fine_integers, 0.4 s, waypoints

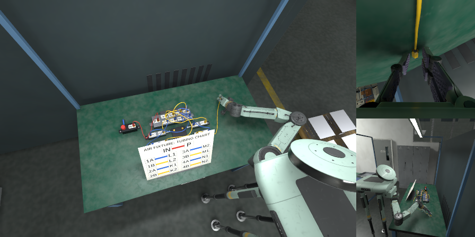R 754 -28 25, 75 -12 -65, 46 80 38, 26. Base. Camera 172 583 1189, 39 -19 -90, -28 -96 8
75421,-2830,2544,7636,21596,1931,2644,0,0,0

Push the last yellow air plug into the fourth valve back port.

75535,-2742,1975,7687,21709,1956,0,-11,15,2
